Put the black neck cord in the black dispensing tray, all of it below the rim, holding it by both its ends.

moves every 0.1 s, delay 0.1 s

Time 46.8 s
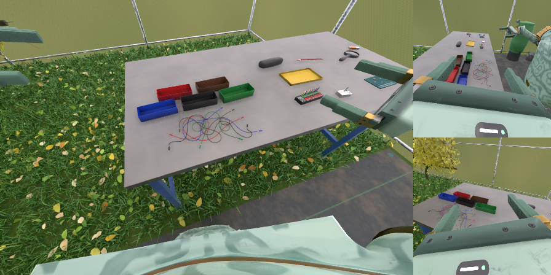C555 R576543322437506577573469562110e632565215 L421530319594516531529516406110e372560241

hold
R500498500 L500498499
R501493499e502491499 L500493499e500493499
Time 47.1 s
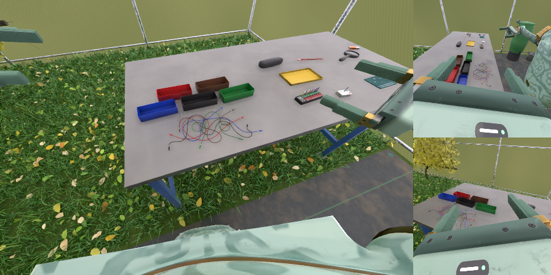C555 R576543322437506577573469562110e632565215 L421530319594516531529516406110e372560241

R501488498e503483498 L500487499e500486497
R500483498501500500500e504479498 L501482498501500500500e501480497
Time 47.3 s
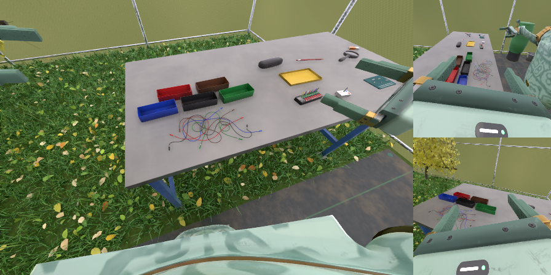C555 R576542323437506577573469562110e632565216 L421529319594516531529516406110e372560241

R500479499e504477500 L501479498e502478498
R500475499e505475501 L500475499e502475499
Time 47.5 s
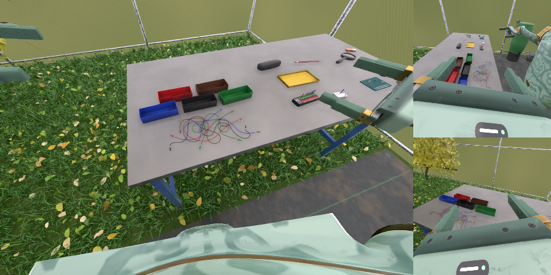C555 R575542324437505577573469561110e633565217 L421529321594516531529516406110e372560243

R500473499e506474502 L500473499e501474501
R500477499e505477501 L500477500e502478500
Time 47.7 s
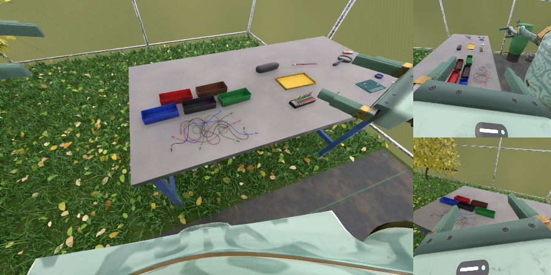C555 R575541326437505577572469561110e634564220 L421528323594516531529516406110e372560244

R500481500e503479501 L500481500e502479499
R500480500e503478501 L500480500e502478499
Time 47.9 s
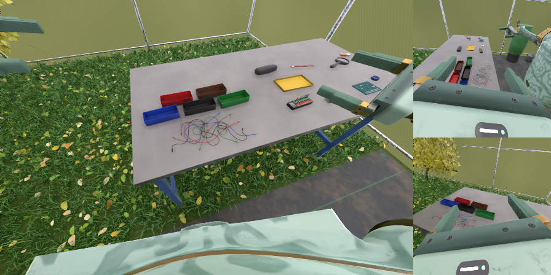C555 R575541328437505577572469561110e635563222 L420528324594516531529516406110e372559246

R500479499e503478501 L500479500e502478499
R500481500e503479500 L500481500e502479499
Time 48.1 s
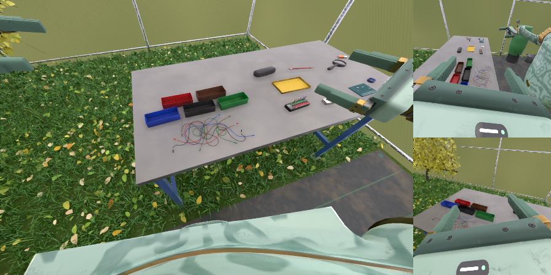C555 R575541330437505577573469561110e635563224 L420528326594516531529516406110e373559248

R500481500e503479501 L500480500e502479499
R500481500e502480500 L500481500e502479499
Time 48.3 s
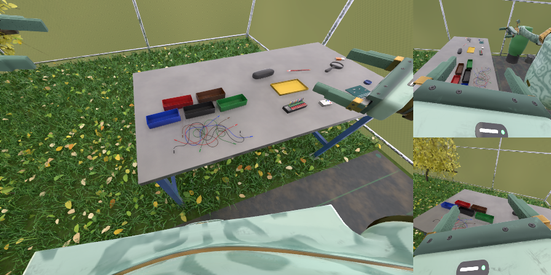C555 R574541331437505577572469561110e635563225 L420528328594516531529516406110e373558249

R500480500e502479500 L500481500e502478499
R500478500e503477501 L500479499e502477499
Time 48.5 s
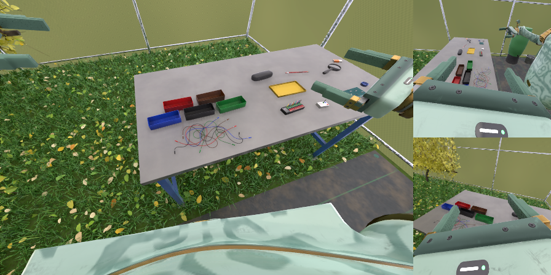C555 R574542333437505577573469561110e636563227 L420528329594516531529516406110e373558250

R500479500e502477500 L500479500e502477500
R501480500e502478500 L500479500e502477500
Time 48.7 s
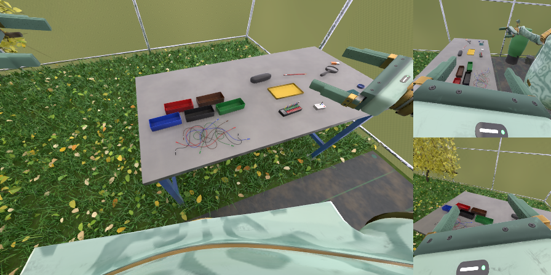C555 R574541334437505577573469561110e636563229 L419528331594516531529516406110e373558252

R500479500e502478501 L500478500e501477500
R500480499e502480501 L500480500e501478500
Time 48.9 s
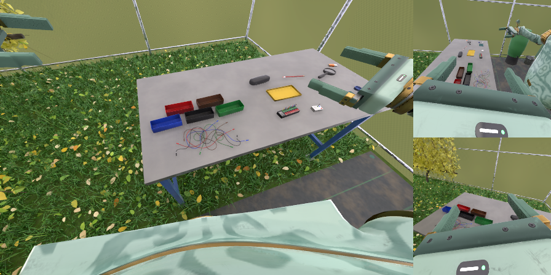C555 R574542336437505577573469561110e636562230 L419529332594516531529516406110e373558253

R500482500e501482501 L500482500e501480500
R500482500e501482501 L500482500e502480500
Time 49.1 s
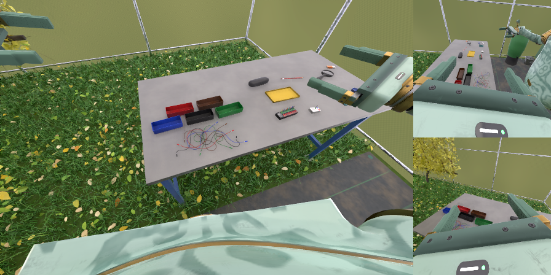C555 R574542337437505577573469561110e637562231 L419528333594516531529516406110e374557254

R500484500e500483500 L500485501e501480499
R500489500499500500500e499486500 L500490500499500500500e501483498
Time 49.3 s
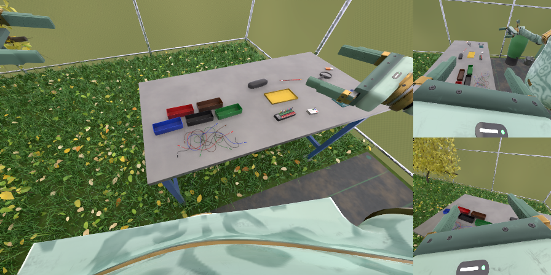C555 R573542338437505577572469561110e637562232 L419529334594515531529516406110e374557255

R500494500 L500494500e500490498
hold
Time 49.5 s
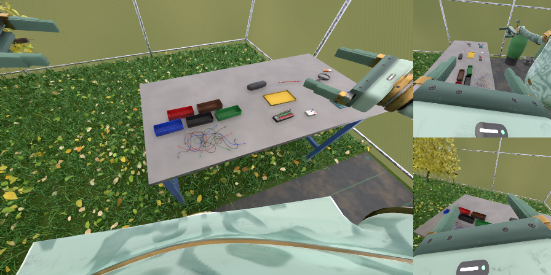C555 R573544339437506577572469562110e636563233 L419531335594516531529516405110e374557255

hold
hold
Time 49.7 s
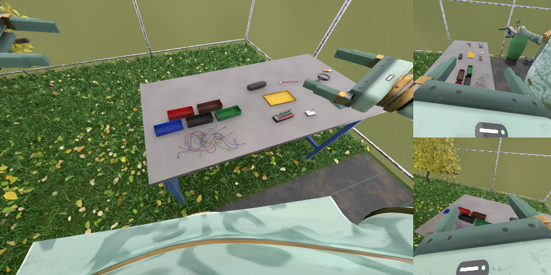C555 R573544339437506577573470562110e636562233 L419531335594516531529515406110e374556255

L500499499
hold
L501500500
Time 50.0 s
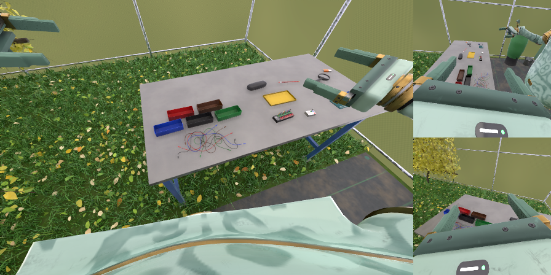C555 R573544339437506577573470562110e636562233 L419531335594516531529515406110e374556255

L502501502501499500500
L505503506502499499500
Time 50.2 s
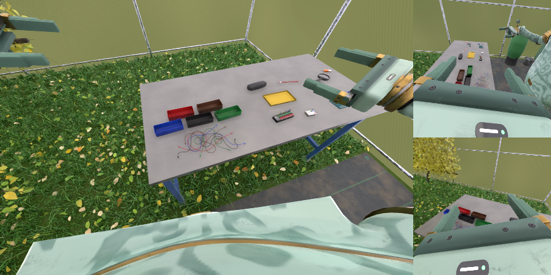C555 R573544339437506577572469562110e636562233 L419531335594516531529515406110e374556255

L508506509502498498500e502504501
L511509513502497497500e503506501
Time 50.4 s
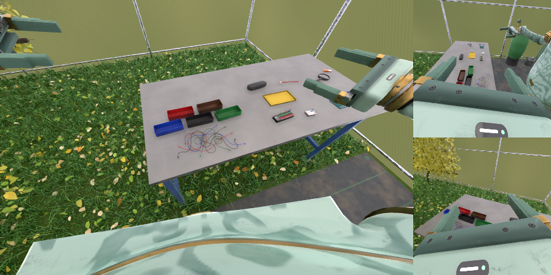C555 R573544339437506577572469562110e636562233 L420531336594515532530517406110e374557255

L514512516503496496500e504509502
L517514519504495495500e505512502
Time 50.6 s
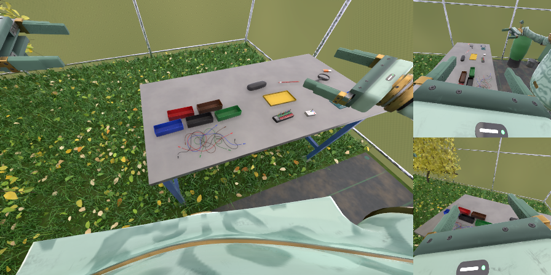C555 R573544339437506577572469562110e636562233 L422534339593512535532517407110e375558256

L518516521504493494500e506513502
L520518522504492493500e507515502
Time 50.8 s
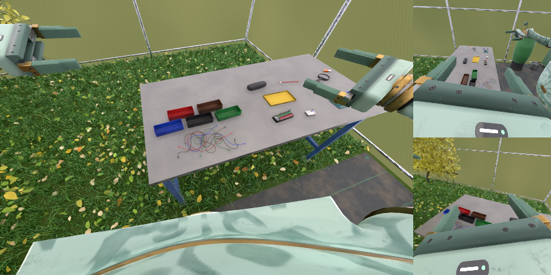C555 R573544339437506577573469562110e636562233 L426537344592508538536519409110e376561256

L522521522503491492500e508517501
L522524523502489491500e509519501
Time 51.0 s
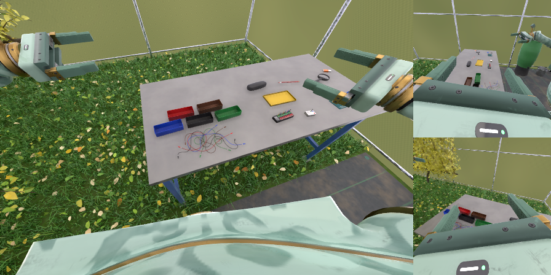C555 R573544339437506577572469562110e636562233 L430541349590502544543520412110e378564257

L522527523501487491500e510520499
L522531522499485491500e511521498
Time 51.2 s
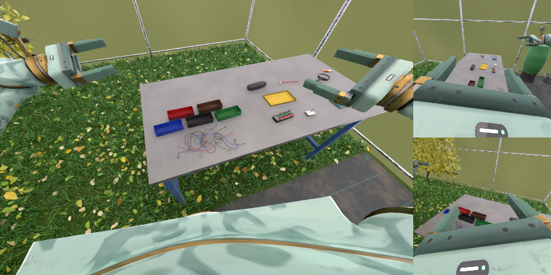C555 R573544339437506577573469562110e636562233 L435547354586495551551518416110e380568257

L520534520497484491500e512522497
L518539517495483491500e513523496
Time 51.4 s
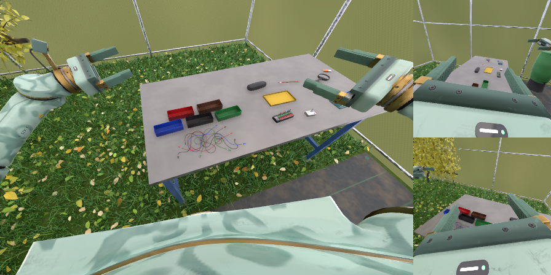C555 R573544339437506577572469562110e636562233 L440554360579490560561514422110e382573257

L518544514493481492500e514523495
L516548509492480494500e514523493
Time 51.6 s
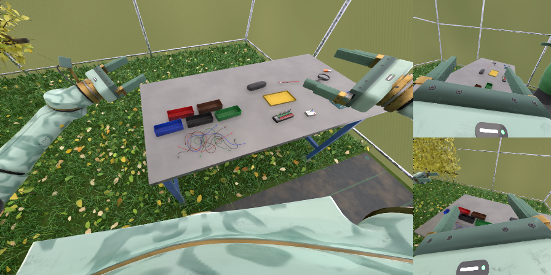C555 R573544339437506577573469562110e636562233 L444562364570487570571507430110e385578257

L514552504489481495500
L514556498487481496500
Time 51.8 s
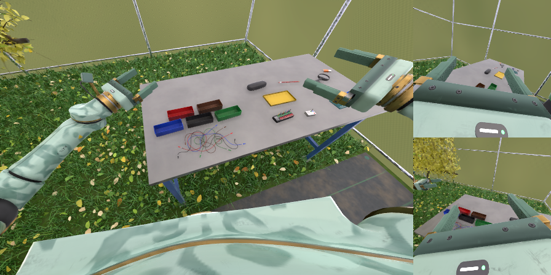C555 R573544339437506577573469562110e636562233 L447573366558488580581499441110e388583255

L513558491486482499500e516521490
L513559485484483501500e516520489
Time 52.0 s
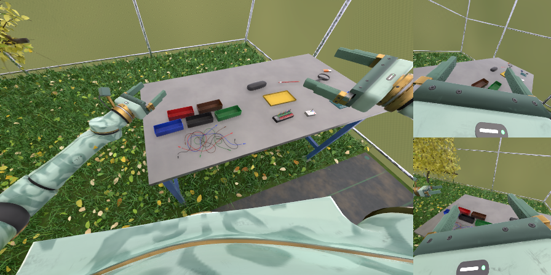C555 R573544339437506577572469562110e636562233 L450585366546495589588491454110e392587254

L513558479483484502500
L512556474483486504500
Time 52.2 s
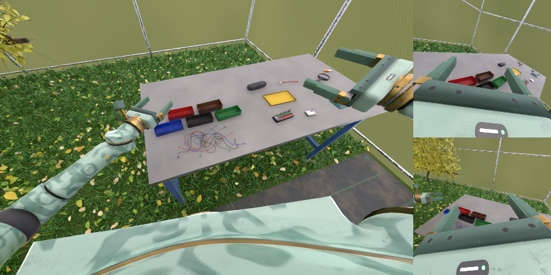C555 R573544339437506577572469562110e636562233 L453599363534506594593487467110e396592251

L511552470483488505500
L511547467483490506500
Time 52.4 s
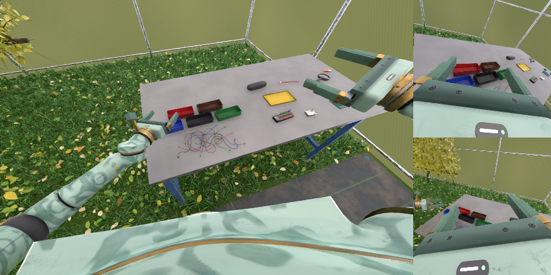C555 R573544339437506577572469562110e636562233 L456611357524519595597486479110e399596248

L511541466484492506500e512511491
L510535467486493506500e511509492
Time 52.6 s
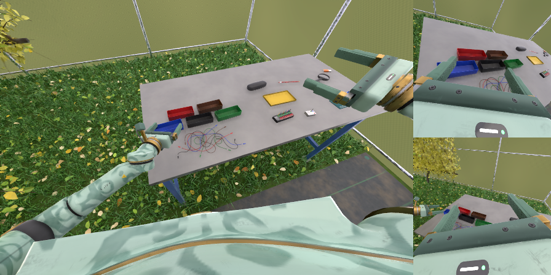C555 R573544339437506577572469562110e636562233 L459622350515533593599487488110e402599246

L508529470487495507500e511508492
L507523472489496506500e510507493
